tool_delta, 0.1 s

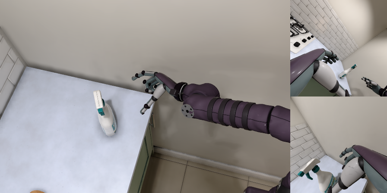R -85 1071 528, -83 52 -17, -22 -3 97, 82, tips 15 -24 137, 15 110 140, 7 35 80, -9 32 70, -22 32 62. L -32 1069 48, 3 3 100, 100 0 -3, 114, tips 15 24 137, 21 -109 141, 4 -109 141, -13 -110 136, -28 -111 118. Camera 1314, -5 90 44, 100 6 0

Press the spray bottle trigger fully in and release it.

R500500496500500500499t500501500i499500500m500500499r500500500l500500500 L500500500500500500500
